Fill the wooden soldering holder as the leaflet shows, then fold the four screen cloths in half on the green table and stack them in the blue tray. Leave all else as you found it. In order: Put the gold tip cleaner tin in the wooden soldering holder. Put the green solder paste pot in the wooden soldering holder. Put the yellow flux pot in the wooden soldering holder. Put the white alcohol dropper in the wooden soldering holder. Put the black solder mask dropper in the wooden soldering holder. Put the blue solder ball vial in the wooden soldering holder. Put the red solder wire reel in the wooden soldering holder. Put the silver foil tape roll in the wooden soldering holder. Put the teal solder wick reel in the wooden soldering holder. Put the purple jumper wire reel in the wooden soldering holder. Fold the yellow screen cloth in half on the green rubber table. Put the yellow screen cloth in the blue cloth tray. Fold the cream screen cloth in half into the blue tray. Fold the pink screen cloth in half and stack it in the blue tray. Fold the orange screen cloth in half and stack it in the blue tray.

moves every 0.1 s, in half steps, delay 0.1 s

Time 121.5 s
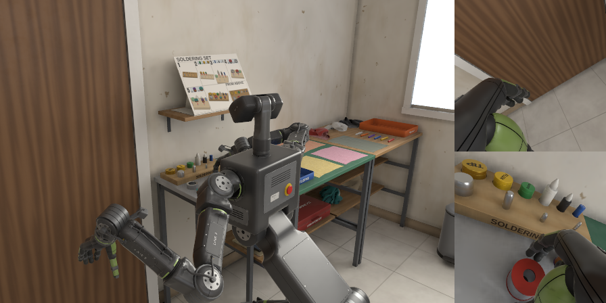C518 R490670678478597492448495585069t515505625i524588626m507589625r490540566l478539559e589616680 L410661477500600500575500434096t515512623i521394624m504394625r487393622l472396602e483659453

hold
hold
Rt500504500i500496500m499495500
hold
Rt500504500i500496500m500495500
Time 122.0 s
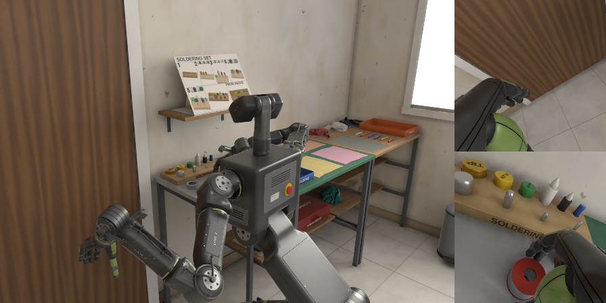C518 R490671678478597492448495585064t515507625i524586626m506586625r490540566l478539559e589616680 L410661477500600500575500434096t515512623i521394624m504394625r487393622l472396602e483659453

Rt500504500i500495500m500495500
Rm500495500
Rt500504500i500495500m500495500
Rt500504500i500495500m500495500
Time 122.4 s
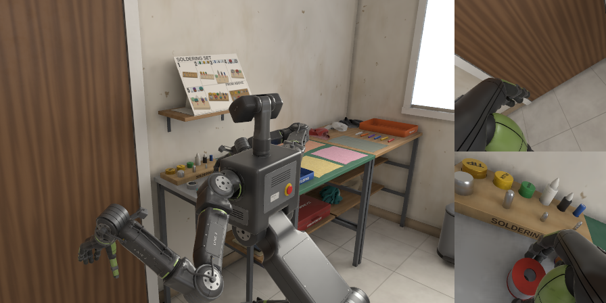C518 R490671678478597492448495585054t515511625i524581626m506580625r490540566l478539559e589616680 L410661477500600500575500434096t515512623i521394624m504394625r487393622l472396602e483659453

Rt500504500i500495500m500495500
Rt500504500i500495500m500495500
Rt500499500i500494500m500501500
Rt500504499i500498499m500499499
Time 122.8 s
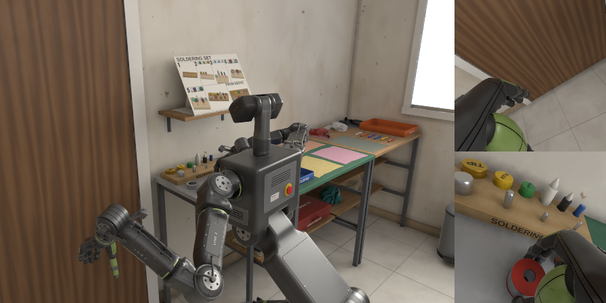C518 R490671678478597492448495585048t515512625i524575626m506576625r490540566l478539559e589616680 L410661477500600500575500434096t515512623i521394624m504394625r487393622l472396602e483659453

Rt500509499i500498499m500497499r500501498l501500498
Rt501513499i499497499m500495499r500500497
Rt501510499r500500497l501501497
Rt501510499i499494499m500494499r500500497
Rr500500497l501501498
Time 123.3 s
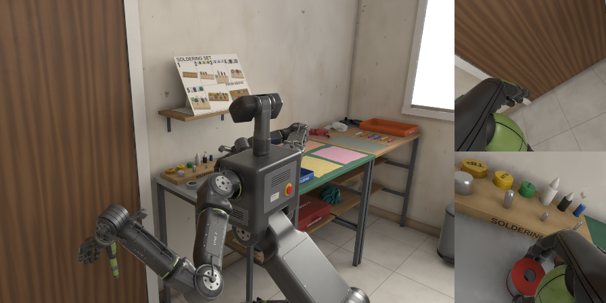C518 R490671678478597492448495585045t515515624i523575625m506575625r490540561l479540555e589616680 L410661477500600500575500434096t515512623i521394624m504394625r487393622l472396602e483659453

Rr500500497l500500498
hold
Rr500501497l500500498
R499496502
R499488502r500501498l500501498
R499480502
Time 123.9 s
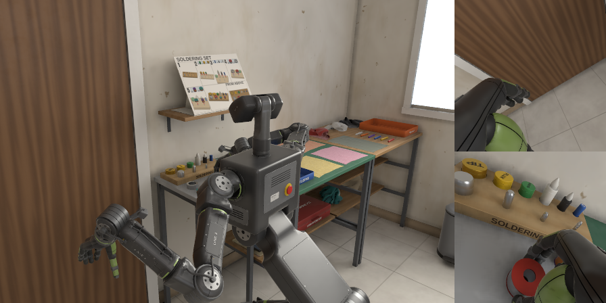C518 R490670678478597492448495585045t515515624i523575625m506575625r490541558l479540553e589616680 L410661477500600500575500434096t515512623i521394624m504394625r487393622l472396602e483659453

R499472502t500511499r500501498
R498468504500498500500
R496468505e501482498
R485468508502500501500r499501499l500501499
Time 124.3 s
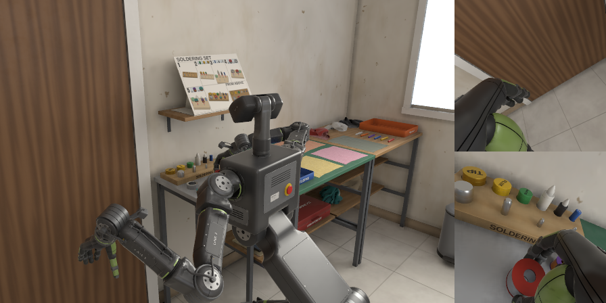C518 R490664679478597492447495585046t515515625i523575625m506575625r490542556l478541552e589613679 L410661477500600500575500434096t515512623i521394624m504394625r487393622l472396602e483659453

R471470511504502502500
R460474514504504502500
R454478518504504502500
R451480519505504503500
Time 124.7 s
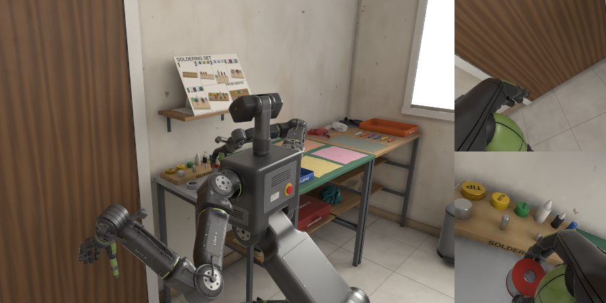C518 R482657681477597495449492586045t515515625i523575625m506575625r490543555l478542551e581610681 L410661477500600500575500434096t515512623i521394624m504394625r487393622l472396602e484659453

R451482519505504503500
R451484519504504502500
R451486519504504502500
R457490517
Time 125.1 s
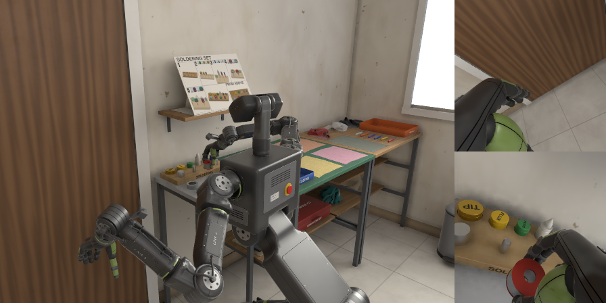C518 R473654685476597498451489587045t515515625i523575625m506575625r490543555l478542551e571607682 L410661477500600500575500434096t515512623i521394624m504394625r487393622l472396602e484659453

R459496516497502501500
R461498517
R460500519496502498500e459490498
R466500517
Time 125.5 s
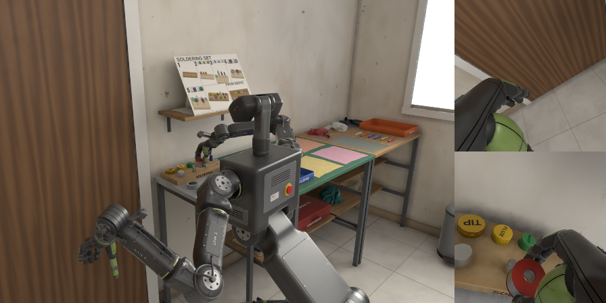C518 R463654688476597497453491588045t515515625i523575625m506575625r490543555l478542551e562606683 L410661477500600500575500434096t515512623i521394624m504394625r487393622l472396602e484659453

R474500512498502499500
R482502509496502498500
R485502508496500498500
R486500507496500498500
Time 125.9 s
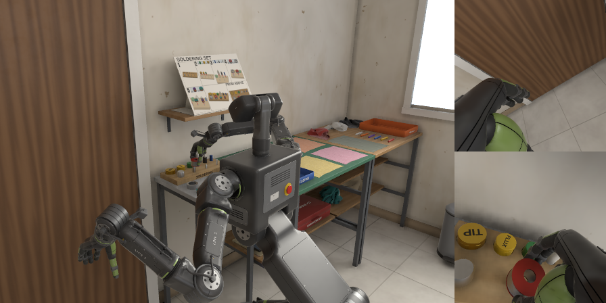C518 R458654690477597495453493588045t515515625i523575625m506575625r490543555l478542551e557605682 L410661477500600500575500434096t515512623i521394624m504394625r487393622l472396602e484659453

R490500507
R496500505498500499500
R499500502
hold
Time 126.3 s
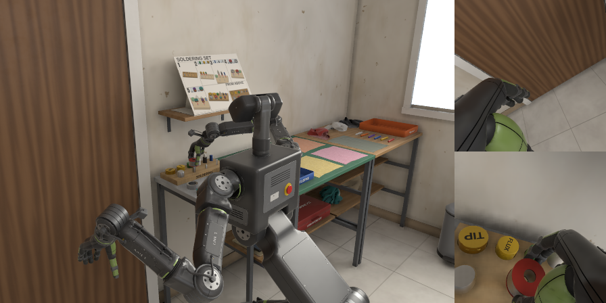C518 R456654691478597494453495588045t515515625i523575625m506575625r490543555l478542551e555605682 L410661477500600500575500434096t515512623i521394624m504394625r487393622l472396602e484659453

hold
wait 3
R504498502
hold
hold
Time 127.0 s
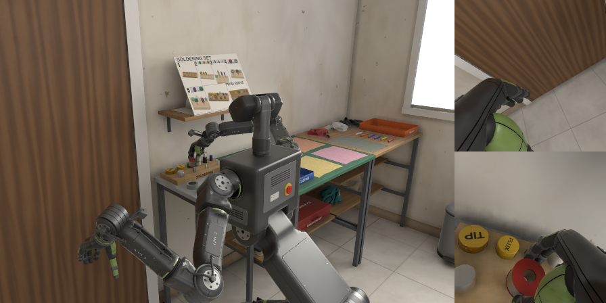C518 R456654691478597494453495588045t515515625i523575625m506575625r490543555l478542551e556605682 L410661477500600500575500434096t515512623i521394624m504394625r487393622l472396602e484659453

hold
R499502502498500499500
R499504502498500495500
R497508501498500495500
R500508500
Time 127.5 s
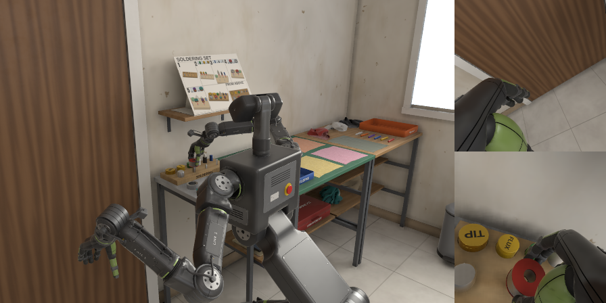C518 R456655691480598493453497588045t515515625i523575625m506575625r490543555l478542551e554605682 L410661477500600500575500434096t515512623i521394624m504394625r487393622l472396602e484659453

R502510501
R501512503
R501512503
R501510503
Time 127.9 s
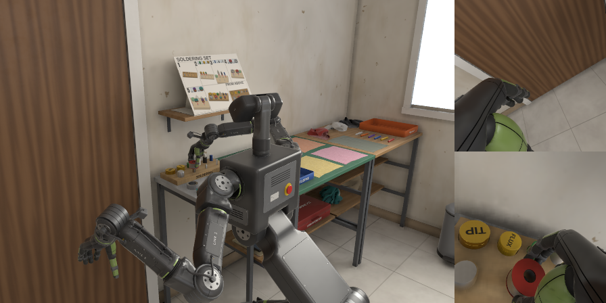C518 R456658691481598493453498588045t515514625i523575625m506575625r490543555l478542551e554607682 L410661477500600500575500434096t515512623i521394624m504394625r487393622l472396602e484659453

R501508503
R501510503i500496500
R501510503
R501510503
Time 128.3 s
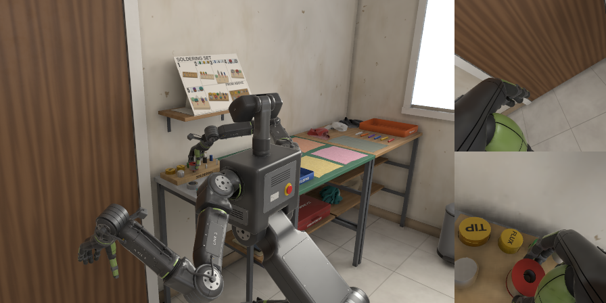C518 R456660691481598493453497588046t515514625i524575625m506575625r490543555l478542551e554608682 L410661477500600500575500434096t515512623i521394624m504394625r487393622l472396602e484659453

R501510503
R501512503
R501512503
R499510502
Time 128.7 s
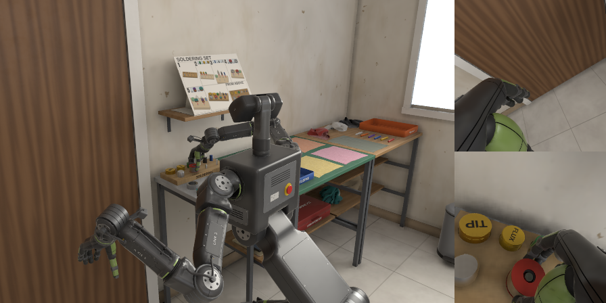C518 R456663691481598493453497588046t515514625i524575625m506575625r490543555l478542551e554609683 L410661477500600500575500434096t515512623i521394624m504394625r487393622l472396602e484659453

R499510502
R501510503
R501508503
R501498503
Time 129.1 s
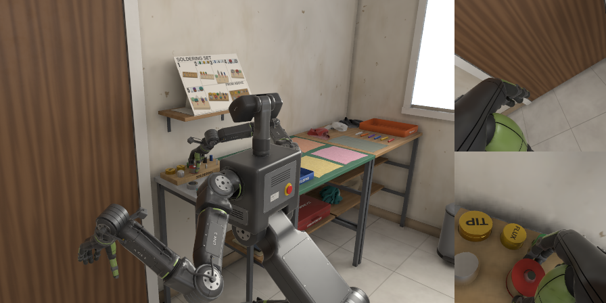C518 R456664691480598493453497588045t515514625i524575625m506574625r490543555l478542551e554609683 L410661477500600500575500434096t515512623i521394624m504394625r487393622l472396602e484659453

hold
hold
hold
hold
hold
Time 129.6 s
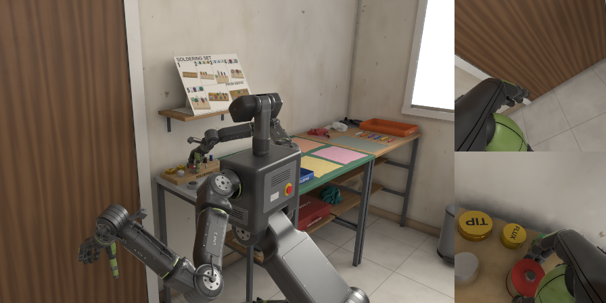C518 R456664691481598493453497588048t515512625i524575626m506575625r490543555l478542551e554609683 L410661477500600500575500434096t515512623i521394624m504394625r487393622l472396602e484659453

Rt500507499i500497500m500497499
Rt500501500i500499500m500499500
Rt500498500i500502500m500502500
R502500501t500497500i500504500m500504500
Rt500493500i500510500m500509500r500499502l500499501
Rt500491500i500512500m500512500
Rt500495500r500500505l501498505
Rr500499504l501499503
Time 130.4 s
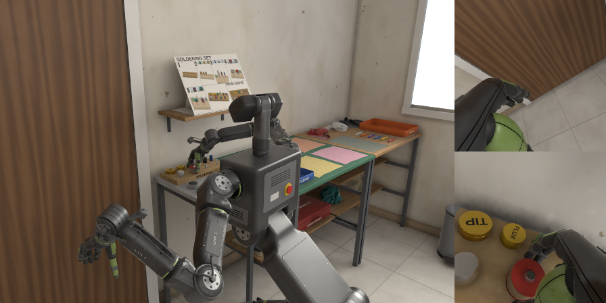C518 R456664691481598493453497588066t515505625i524587626m506586625r490542557l478541552e554609683 L410661477500600500575500434096t515512623i521394624m504394625r487393622l472396602e484659453

Rm500501500r500499507l501499505
Rl501499504
Rr500499504l501499504
R499500502r500500502l500500502
